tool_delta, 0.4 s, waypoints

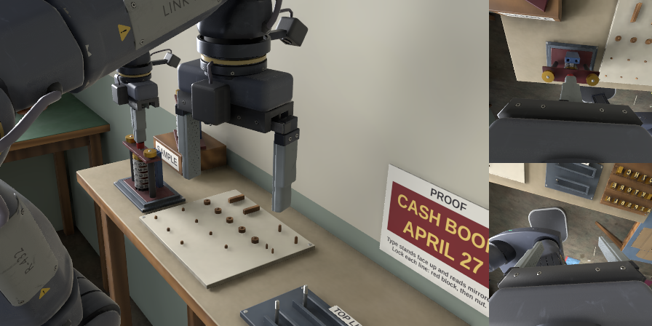R -10 267 555, 0 100 0, 78 0 -62, 110. L -214 440 1130, 0 100 1, 54 1 -84, 0. Camera 567, 0 41 91, 100 0 0

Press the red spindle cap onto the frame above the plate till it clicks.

R499500500 L498501514500500500500
